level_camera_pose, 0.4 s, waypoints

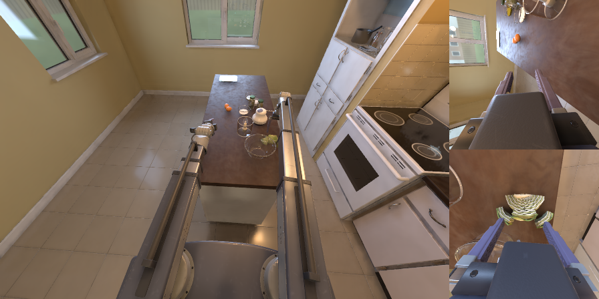R 347 694 793, -5 98 -20, 97 0 -25, 80. L -69 572 725, 12 47 88, 17 86 -48, 45. Camera 781, 0 74 67, 100 0 0
R587673448495598480597500475080 L483643431512547588517586452045

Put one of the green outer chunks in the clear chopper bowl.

R587674448495598480597500475080 L483644431
